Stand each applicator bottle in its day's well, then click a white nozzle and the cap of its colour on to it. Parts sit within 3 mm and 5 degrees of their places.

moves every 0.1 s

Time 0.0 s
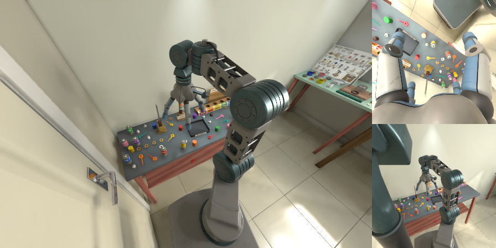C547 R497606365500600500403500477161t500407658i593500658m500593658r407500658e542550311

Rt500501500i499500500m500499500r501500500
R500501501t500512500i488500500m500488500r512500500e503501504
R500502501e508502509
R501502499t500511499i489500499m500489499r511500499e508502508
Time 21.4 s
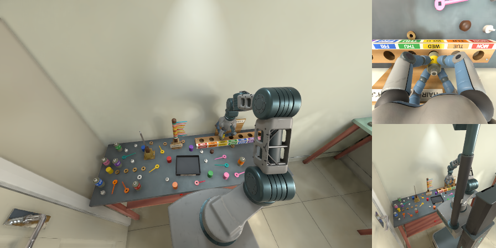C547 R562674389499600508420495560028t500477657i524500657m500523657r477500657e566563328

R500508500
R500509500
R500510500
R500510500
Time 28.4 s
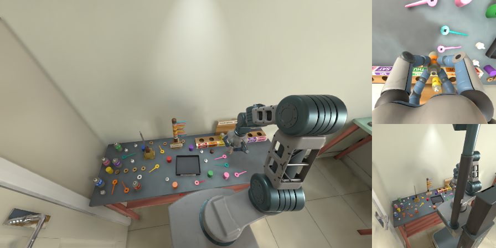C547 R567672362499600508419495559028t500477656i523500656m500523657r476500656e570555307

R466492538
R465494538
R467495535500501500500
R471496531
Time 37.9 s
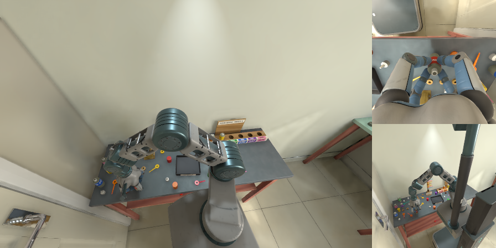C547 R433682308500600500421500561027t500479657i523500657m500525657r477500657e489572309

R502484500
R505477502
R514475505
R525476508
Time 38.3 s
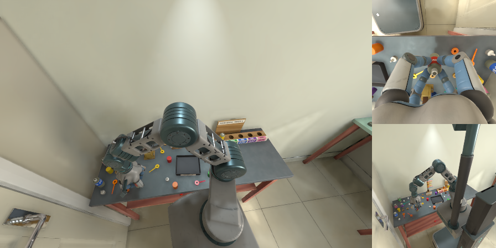C547 R437672310500600500420500561027t500479657i523500657m500525657r477500657e495567309

R537483512
R545490515500501500500
R549496518500502500500
R550499519
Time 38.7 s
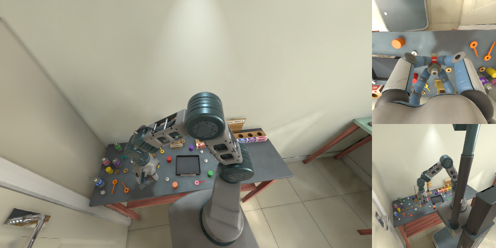C547 R456669317499600500422499562027t500479657i523500657m500525657r477500657e511560310

R549501521500501499500
R548501523500501499500
R547501526500502499500
R546501527
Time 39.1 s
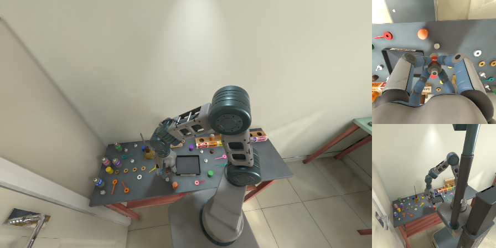C547 R477669327499600500423499563027t500479657i523500657m500525657r477500657e526556311

R545501528
R545501529
R544501531
R542500533
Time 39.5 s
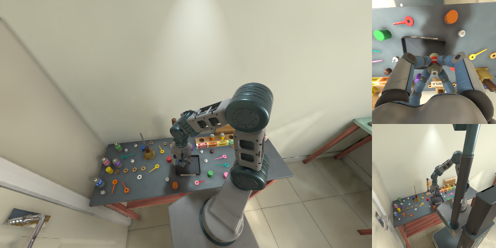C547 R495670340499600500423500563027t500479657i523500657m500525657r477500657e538554312

R540500535500499499500
R538500537
R535500540500499500500e514506510
R532499543501498500500
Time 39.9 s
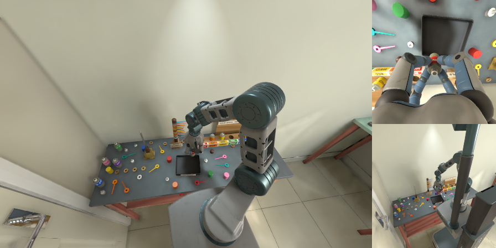C547 R512669356500600499422500562027t500479657i523500657m500525657r477500657e545555315

R529498544
R525498546
R523499543500499499500
R521499539
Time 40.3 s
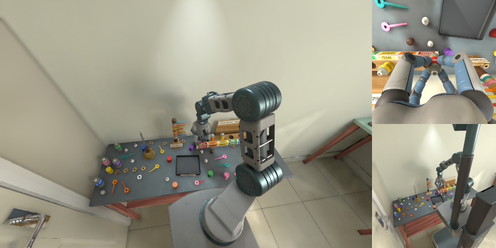C547 R522669375500600499420500560027t500479657i523500657m500525657r477500657e548558324

R516499532
R512499525501500500500
R507502514
R503504505
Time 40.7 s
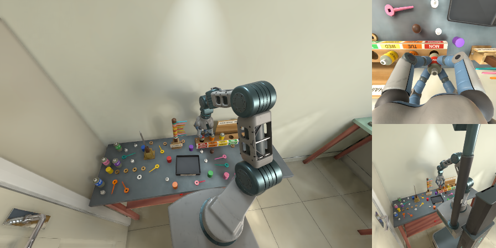C547 R527669384500600500420500560027t500479657i523500657m500525657r477500657e549561330

R500504501
hold
hold
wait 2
R500504500
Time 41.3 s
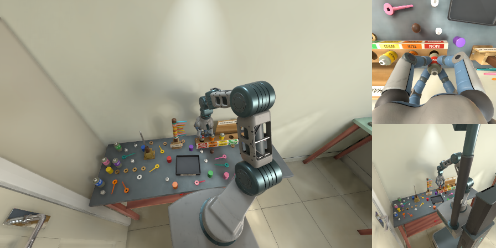C547 R527670384500600500420500560027t500479657i523500657m500525657r477500657e548561331

R500509499
R500510499
R500509500
R500508500
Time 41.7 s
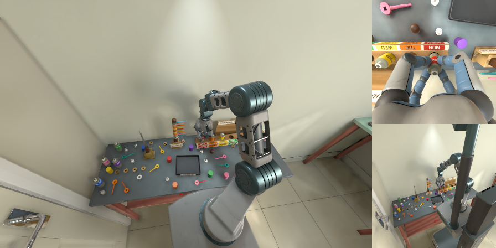C547 R527674384500600500420500560027t500479657i523500657m500525657r477500657e548563333

R500509500
R500510500
R500510500
R500509500
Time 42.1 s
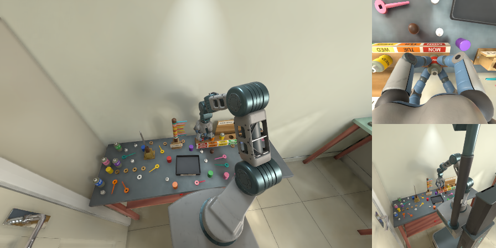C547 R527678384500600500420500560027t500479657i523500657m500525657r477500657e547564335

R500506500
R500503500
Rt500508496i487501494r514501493
Ri487501494r514501493
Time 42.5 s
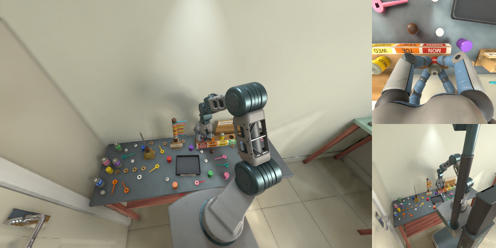C547 R527680384500600500420500560027t500479657i523500657m500525657r477500657e546565335

Ri487501494r514501493
Ri487501494r513501493
Ri487501494r513501494
R500500500t500506498i490501496m500490496r510501496
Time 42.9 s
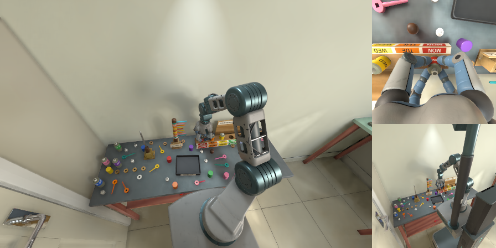C547 R527680384500600500420500560027t500479657i523500657m500525657r477500657e546565335

R500501500t500502499i497500499m500497499r504500499
R500502500t500499500i501500500m500501500r499500500
Rt500497500i503500500m500503500r497500500
Rt500495500i505500500m500505500r495500500
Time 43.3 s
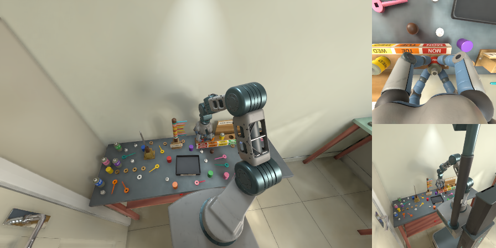C547 R527681384500600500420500560031t500477657i525500657m500527657r475500657e546565336

Rt500493500i505500500m500506500r495500500
Rt500495500i503500500m500502500r497500500
Rm500499500
hold
hold
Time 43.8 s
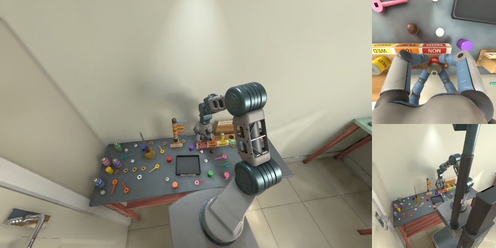C547 R527681384500600500420500560040t500470657i529500657m500530657r471500657e546565336

R500496500t500499500i502500500m500501500r498500500
R500492500
R500485499t500499500
R499481498
